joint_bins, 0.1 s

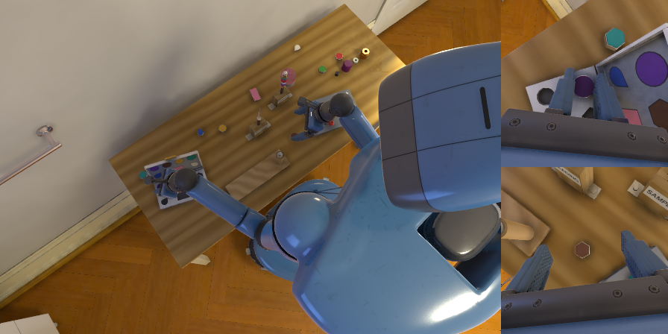R joints -7 -22 144 16 -96 152, 352 -120 874, 38 33 -87, 65 -76 0, 94. L joints 16 3 108 -13 -78 -159, 529 397 815, 45 36 -82, 62 -78 0, 28. Torso joints 619. Base. Camera 95 359 2089, 20 -19 -96, -67 -74 1

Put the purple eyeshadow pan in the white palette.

128 128 128 128 128 128 255 128 128 128 128 129 128 50 128 128 128 128
